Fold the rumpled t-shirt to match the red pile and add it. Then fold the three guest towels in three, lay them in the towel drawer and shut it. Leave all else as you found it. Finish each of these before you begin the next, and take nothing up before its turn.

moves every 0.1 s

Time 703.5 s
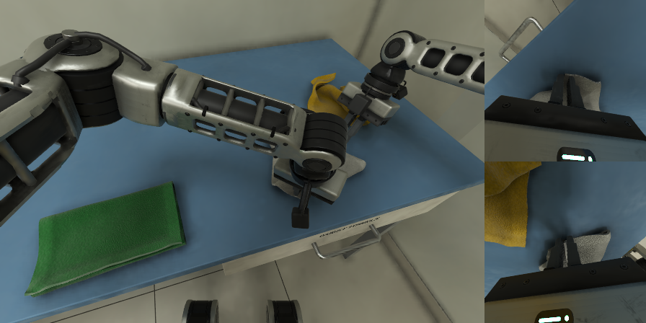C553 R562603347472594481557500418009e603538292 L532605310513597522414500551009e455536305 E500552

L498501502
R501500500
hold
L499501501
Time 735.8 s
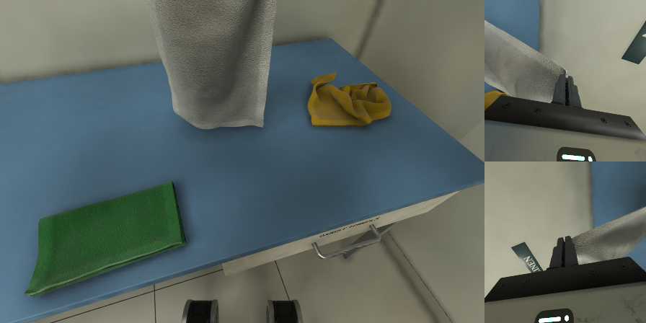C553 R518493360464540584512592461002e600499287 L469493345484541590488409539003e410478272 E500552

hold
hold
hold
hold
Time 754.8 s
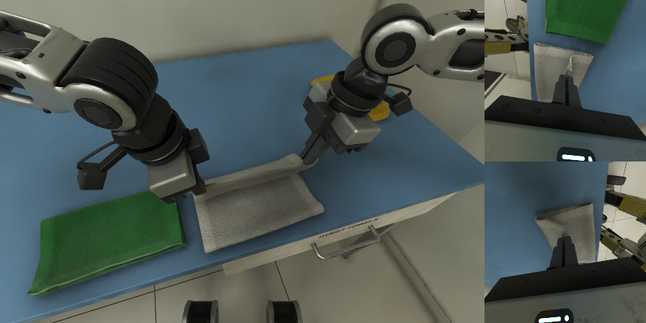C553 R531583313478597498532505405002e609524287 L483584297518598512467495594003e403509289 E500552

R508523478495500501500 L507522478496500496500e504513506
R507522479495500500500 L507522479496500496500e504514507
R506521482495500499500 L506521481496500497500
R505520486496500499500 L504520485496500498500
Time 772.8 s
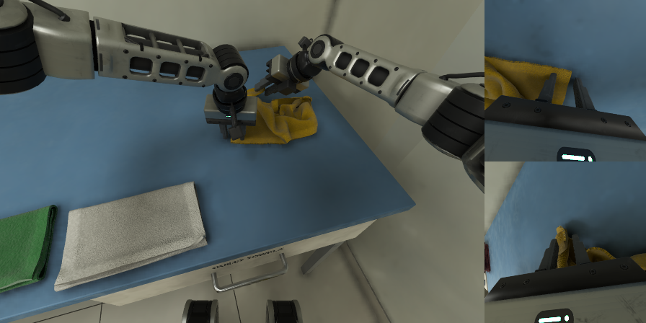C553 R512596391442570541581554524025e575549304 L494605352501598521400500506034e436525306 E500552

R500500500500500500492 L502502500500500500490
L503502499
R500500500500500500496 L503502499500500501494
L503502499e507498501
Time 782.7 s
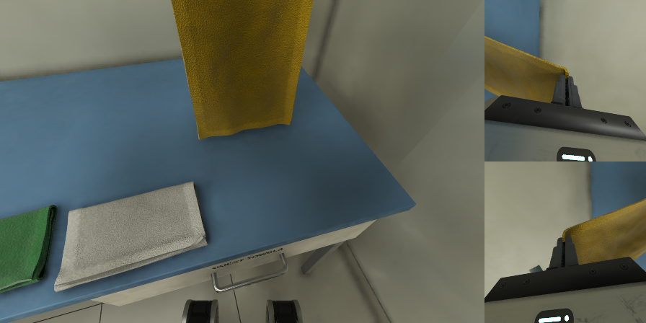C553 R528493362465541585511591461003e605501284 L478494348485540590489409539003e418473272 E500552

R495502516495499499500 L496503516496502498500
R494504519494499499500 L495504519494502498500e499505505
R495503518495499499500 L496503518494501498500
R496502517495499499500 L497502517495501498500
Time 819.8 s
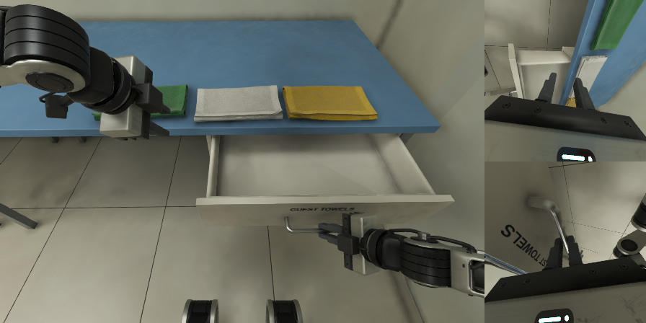C553 R550635300457575550503557418012e627554245 L462574330516585550497450587034e389508275 E500552

R499502479497500502500
R499502480
R499502487
R499502494
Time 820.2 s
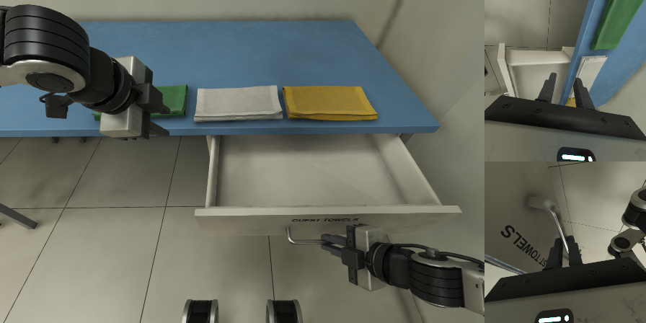C553 R550635294457576549503556417012e628552242 L462574330516585550497450587034e389508275 E500552

hold
hold
R499502493498500501500
R499502488497500501500
R499502486
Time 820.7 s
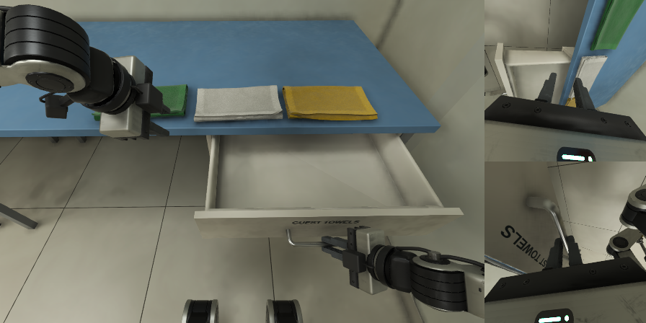C553 R550635292457576549503555417012e628552241 L462574330516585550497450587034e389508275 E500552

R499502487
R499502491498500501500
hold
hold
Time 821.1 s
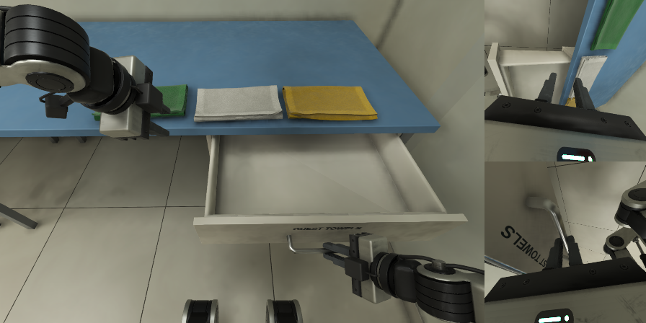C553 R550635289457576548503554416012e628551241 L462574330516585550497450587034e389508275 E500552

R499502494498501501500
R499502490497501501500
R499502488
R499502490497500501500
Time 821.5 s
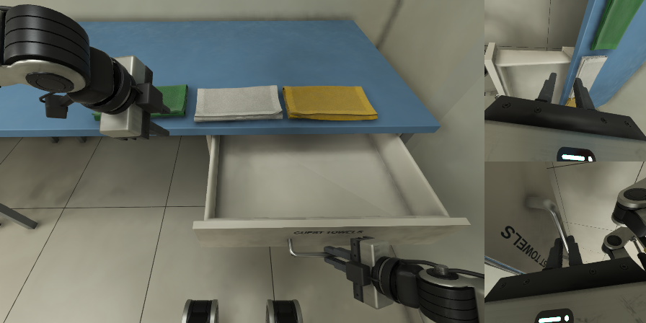C553 R550635286457577547503553415012e629550240 L462574330516585550497450587034e389508275 E500552

R499502493
hold
hold
hold
R499502494
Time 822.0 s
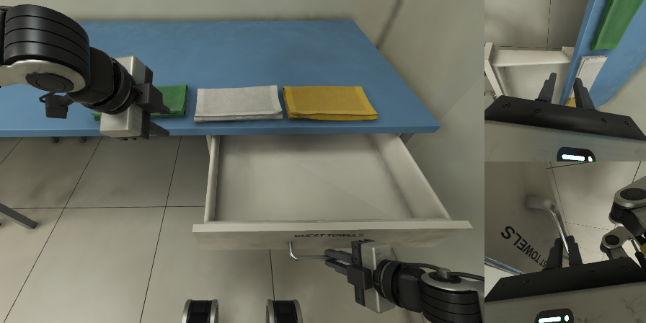C553 R550635285457578546503552415012e629550240 L462574330516585550497450587034e389508275 E500552

R499502491
R499502489497500501500
R499502490
hold
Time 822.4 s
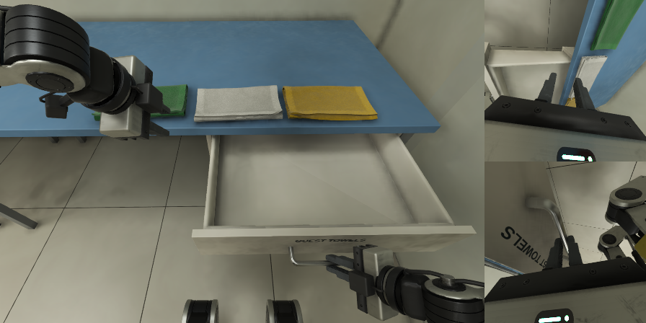C553 R550635282457578545503551414012e629549239 L462574330516585550497450587034e389508275 E500552

hold
hold
R498502498498500501510
R498502499498500501516
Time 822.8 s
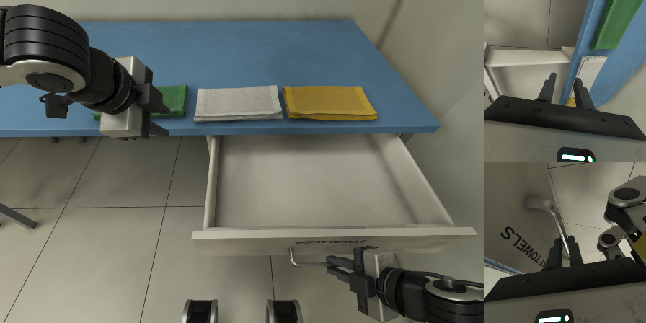C553 R550635281457579544503550413027e629549239 L462574330516585550497450587034e389508275 E500552

hold
R501499501
R506490495
R510482491
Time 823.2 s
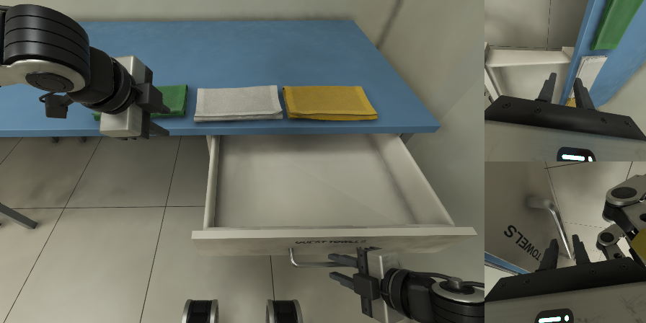C553 R551632279457579544503550413028e630546238 L462574330516585550497450587034e389508275 E500552

R512482493494500500500
R512486497488500501500
R510487500487500501500
R509487500488500501500
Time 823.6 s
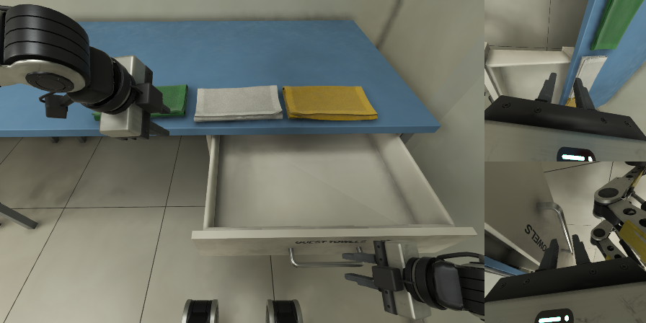C553 R556625278456585531503535406028e631535238 L462574330516585550497450587034e389508275 E500552

R509488500488500501500
R510488500487500502500
R510487499486500502500
R508484500486499501500
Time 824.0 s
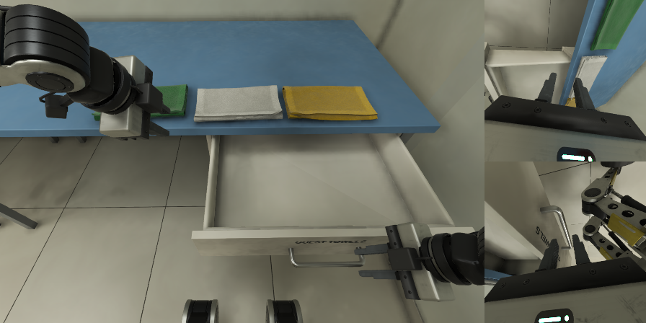C553 R561620278455588513502516401028e632528237 L462574330516585550497450587034e389508275 E500552

R504481502485499499500
R502478504484500498500
R502478504483500498500
R501481511487500497500
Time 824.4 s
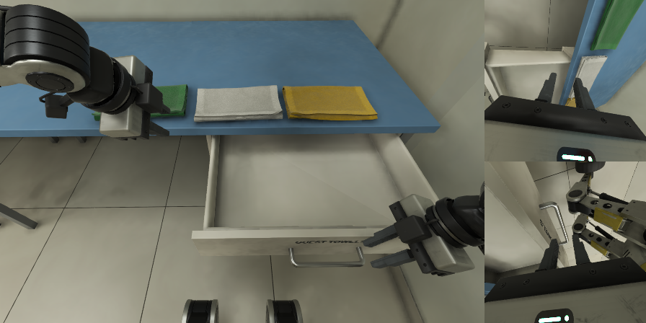C553 R562610281458591492503492400028e632529238 L462574330516585550497450587034e389508275 E500552

R499487524495500496500
R498492533499500495500
R498493536500500494500e493529527
R499493536501499494500
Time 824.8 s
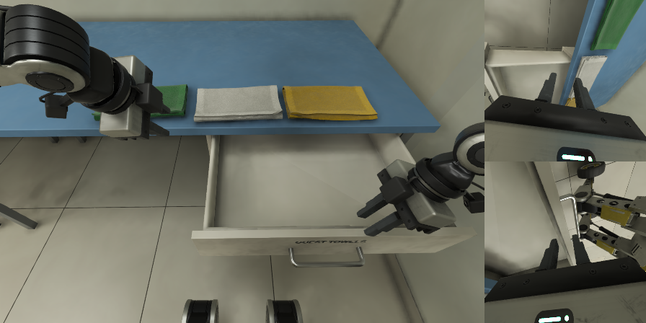C553 R561606295466593490503490401028e629541247 L462573330516585550497450587034e389508275 E500552

R499493536501499494500
R498493535501500494500
R498493535501500495500
R499494527501499496500
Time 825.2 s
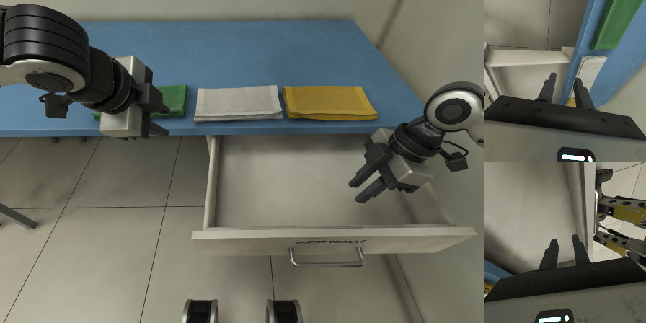C553 R560602310473596491503491400028e624550260 L462573330516585550497450587034e389508275 E500552

R499497513
hold
hold
hold
R497492516505501500511
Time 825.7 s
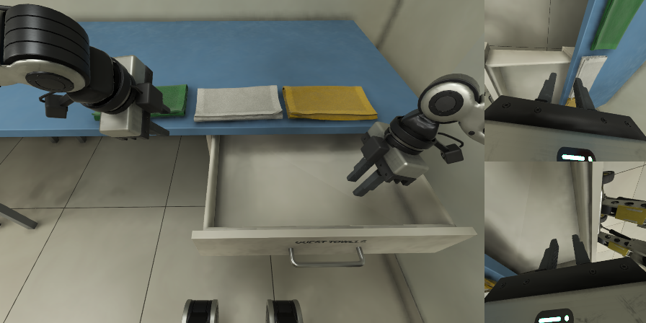C553 R560602312474596491503491400028e622552263 L462573330516585550497450587034e389508275 E500552

R494483532510500500521
R492479538511500500500
R492479537511500500511
R492480537512500500500
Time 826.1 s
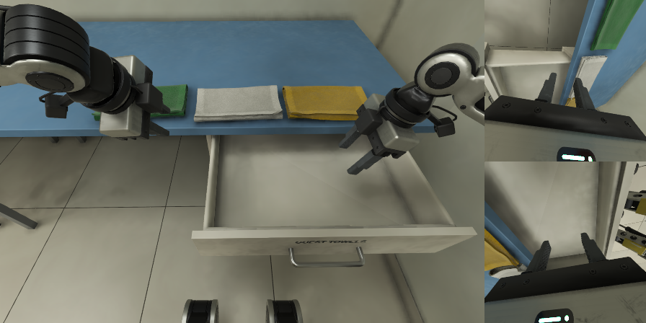C553 R557594327474596506503507400060e618552270 L462573330516585550497450587034e389508275 E500552

R493481537511500500504 L502501501500500500508
R495488532508499500500 L514504510499499499500
R498496527506497501505 L527507519499498498508e527495527
R500500526505496501500 L533508523498497498500
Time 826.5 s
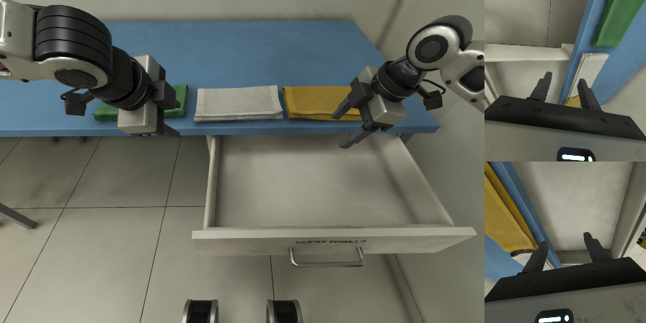C553 R554588342473595518505520402069e613553277 L468575334516586549495451587050e395507282 E500552

R500499525505496500504 L532508523498497498508
R499498525505496500500 L531508523499497498500
R500499525505496501504 L532508523499497498508
R500499525505497501500 L533508523498497499500
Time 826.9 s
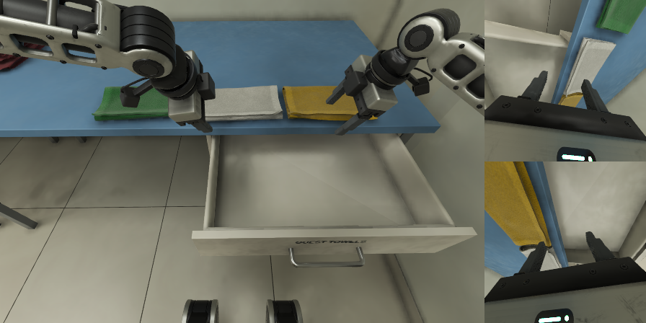C553 R554588353471593523511527404077e609553282 L482579345516587547490454588066e410509294 E500552

R499499525505497500505 L532509522498497499508e534506518
R499499525505496500500 L532508522499497498500e533507515
R500498525505496500504 L531508523499497498508e535509514
R500499525505497501500 L532508523499497498500
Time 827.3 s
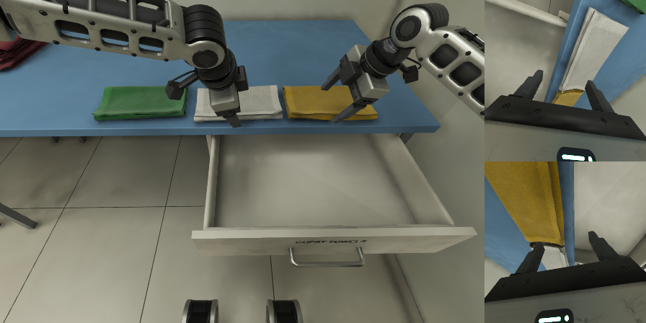C553 R553587364469591527516534407086e604553287 L496583355515588546485457589082e425512301 E500552

R499499525505497501504 L532508523499497498508
R499499525505496500500 L531509523499497498500
R500498523504496500500 L529508521499497498500
R500499514 L518505512499498499500
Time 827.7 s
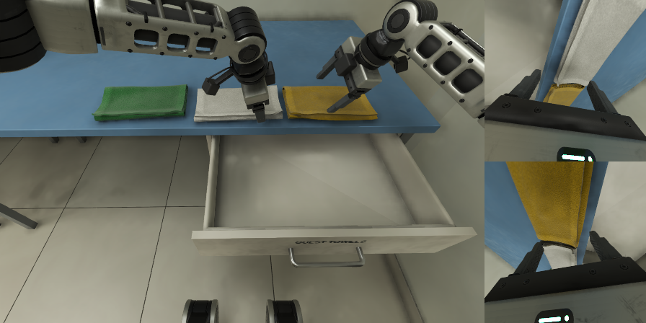C553 R553587375466589531521540411090e598552292 L510587365516588544479459589090e441520305 E500552

L505501504
R500499500501500500500
hold
hold
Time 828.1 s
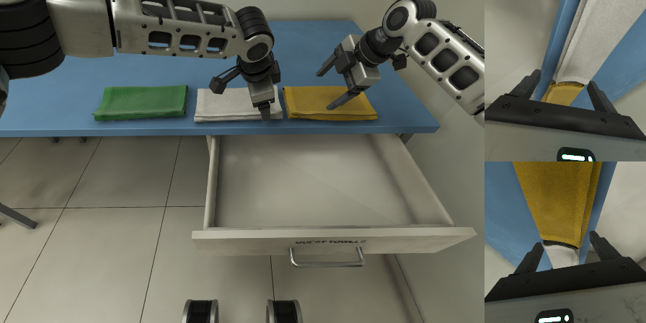C553 R553587376466588532522541411090e597552293 L512587366516588544478459589090e443520306 E500552

hold
L500499501
hold
hold
hold
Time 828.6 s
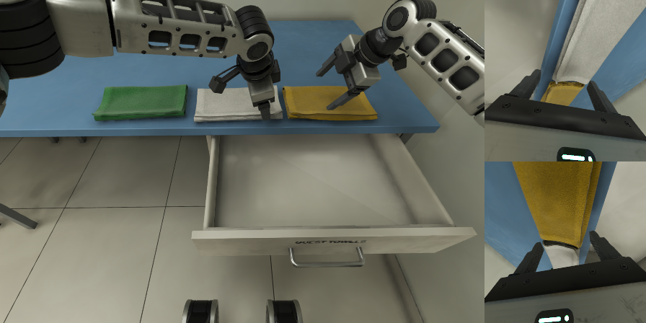C553 R553587376466588532522541411090e597552292 L512587367516588544478459589090e443520306 E500552

B500500495
B500500481
B500500463
R502500499 B500500450
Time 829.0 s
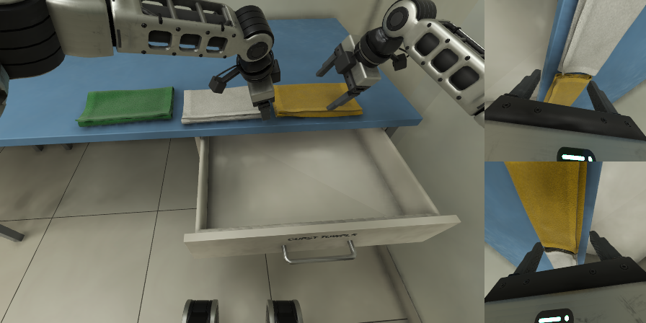C553 R553587376466588532522541411090e596552294 L512587367516588544478459589090e442520304 E500552

L501500500 B500500446
L501500500 B500500450
B500500463
L499500500 B500500481
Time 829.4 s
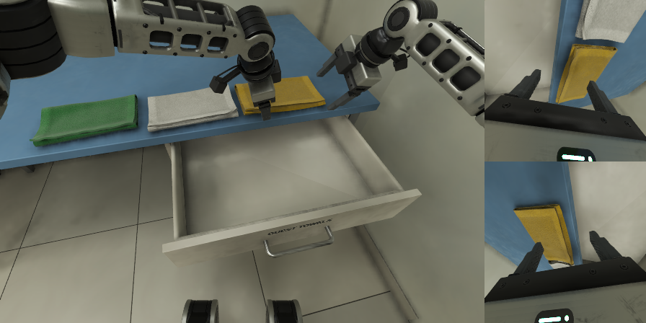C553 R553587376466588532521541411090e597552293 L512587367516588544478459589090e443521305 E500552

R498500501
L498500501
hold
hold
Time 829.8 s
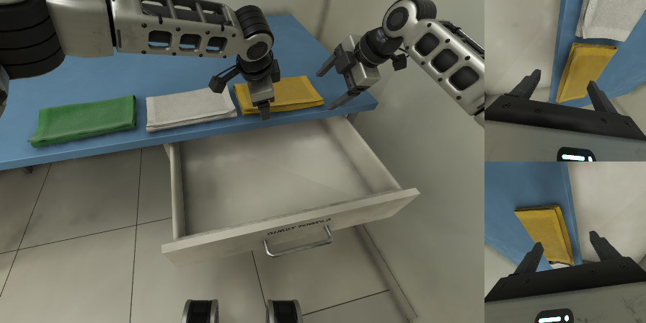C553 R553587376466588532522541411090e597552292 L511587367516588544478459589090e443521306 E500552

R497513509499500500507 L498512508499500500507
R494525518498500500514 L495525517498500500514
R493531522498500499500 L494531521498500499500
R495528520498500499500 L495528518498500499500
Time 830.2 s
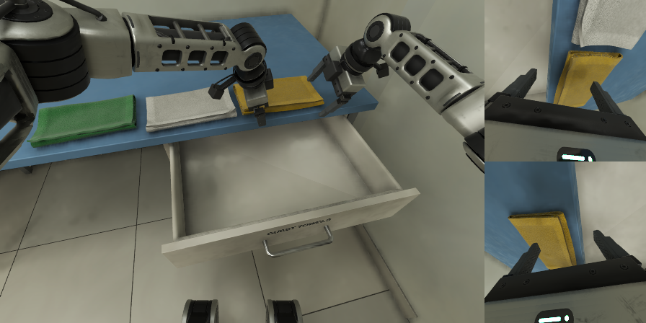C553 R551597384466589529522538410104e589553297 L509597374516589542478462590104e446528306 E500552

R497521512 L497521510
R499515504 L500514504
R500512500 L500511501
R500512499 L500512500
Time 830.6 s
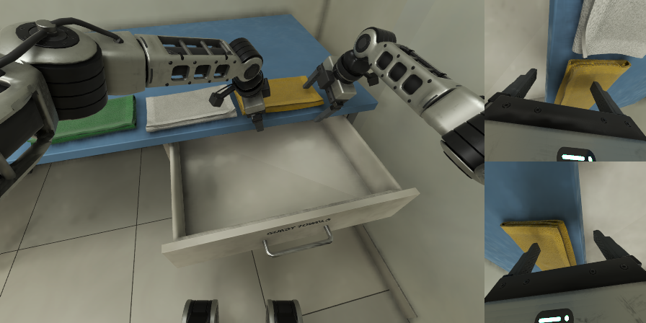C553 R550604386466590529522537410104e583554299 L509604376516590541478463590104e449534306 E500552

R500512500 L500513500
R500511501 L500512500
R500507500 L500506500
L500502499
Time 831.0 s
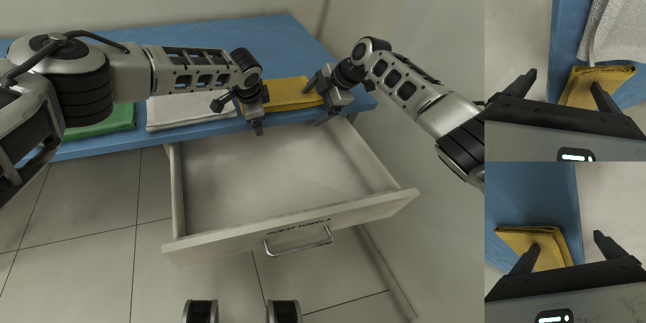C553 R550608386466590529522537410104e582556299 L509608376517590541478463590104e450537306 E500552

hold
hold
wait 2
R500502500 L500502500
hold
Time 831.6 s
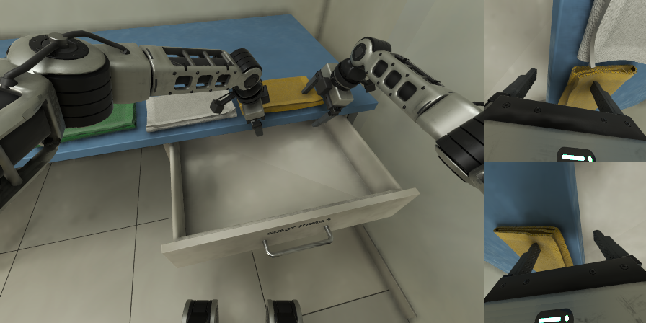C553 R550608386466590529522538410104e582556299 L509608376516590541478462590105e449537306 E500552

R501502497 L501502497
R501501494 L502502494e498496500
R502501493 L502501493e499495501
R502501493 L501501493
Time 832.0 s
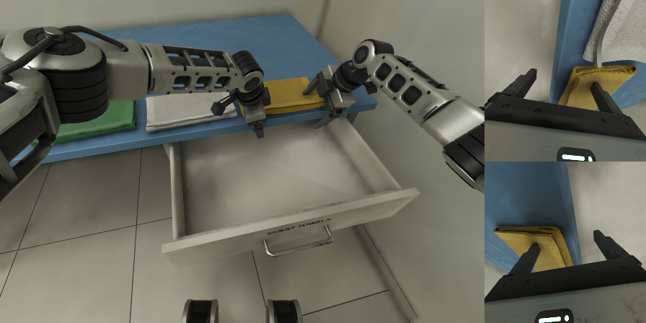C553 R550608383466589529522538410104e585557297 L509608373516589542478462590105e449536306 E500552

R502501493 L501501493
R502501493 L502501492
R502501493 L502501492
R502501493 L501501494
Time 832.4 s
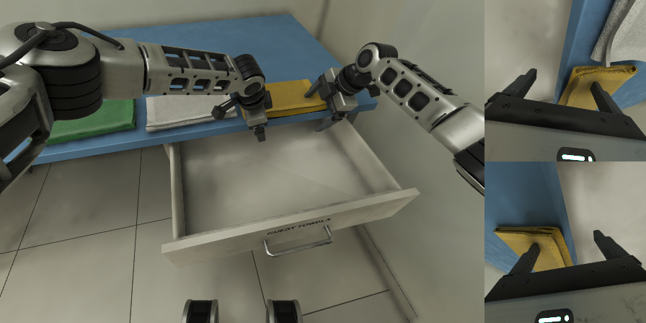C553 R551608381466589529522538410104e588559295 L510608371516589542478462590105e447534306 E500552

L500501496
R500501499
hold
hold
R501501495 L501501496
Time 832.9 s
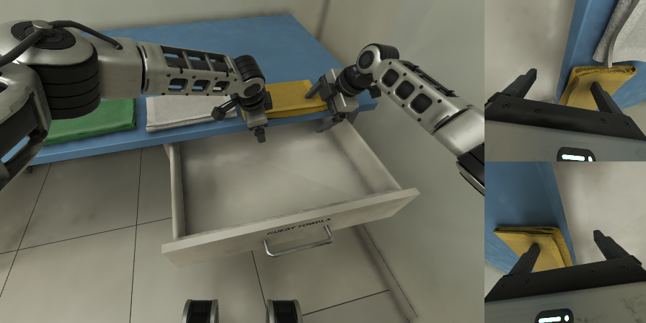C553 R551608380466589529522538410104e589559294 L510608370516589542478462590105e447534306 E500552

R502501491 L502501491
R503501490 L503501490
R502501490 L503501490
R502501490 L502501490
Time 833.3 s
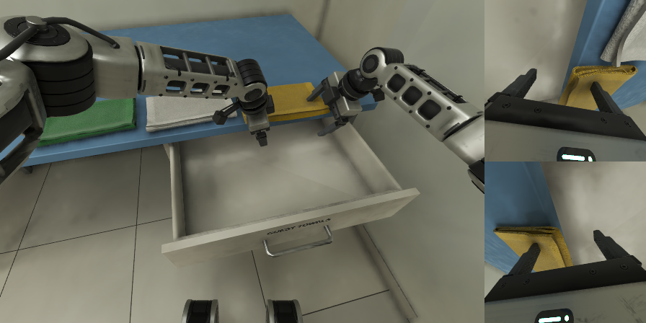C553 R552608376466589529522538410104e593561291 L511608366516589542478462590105e446533306 E500552

R502501490 L502501490
R502501490 L502501490
R502501490 L502501490
R503501490 L502501490e499495500
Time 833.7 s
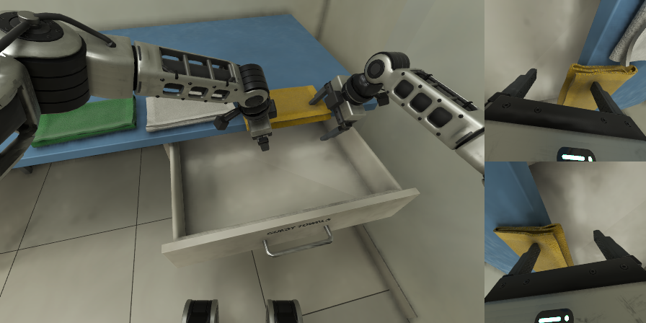C553 R553608371466589529522538410104e597562288 L512608361516589542478462590105e445532306 E500552

R502501491 L502501490e500493500
R501500495 Le500498500
hold
R500501500 L500501500
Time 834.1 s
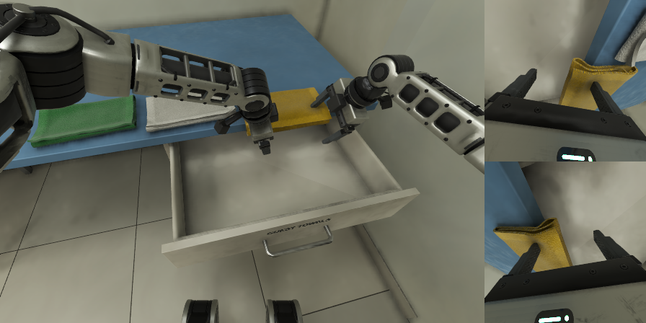C553 R554608369466589529522538410104e600562286 L513608359516589542478462590105e445530306 E500552

hold
hold
hold
hold
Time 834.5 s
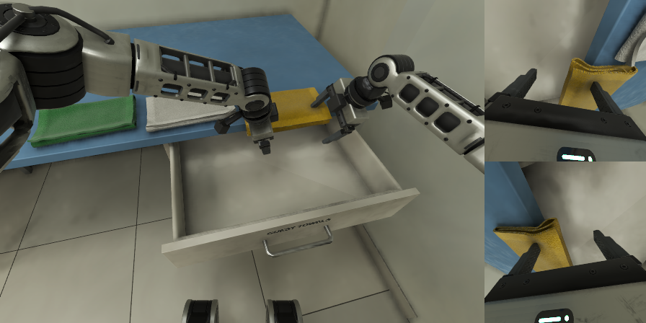C553 R554608369466589529522538410104e600562286 L513608359516589542478462590105e445530306 E500552

hold
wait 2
R500500501503500501500 L500500501504500501500
R500499502507500502500 L500499502507500502500
R500499503509500502500 L500499502508500502500
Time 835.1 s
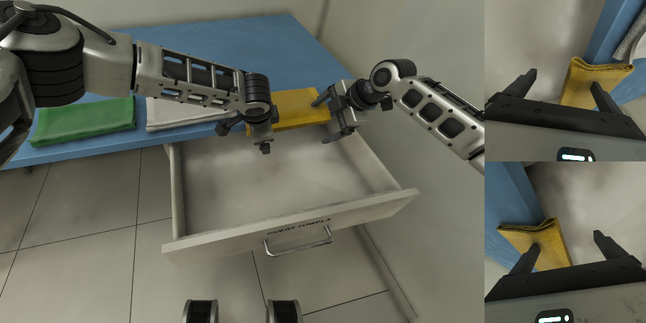C553 R554608369465587535521544413104e601563284 L513608359515587548479456587104e445530306 E500552

R499498503510500502500e509502490 L499498503509500502497
R499499504512500503500 L498499505512500502500
R499501505515500503496 L499501505515500503500
R499502506516500503500 L499503505516500504500
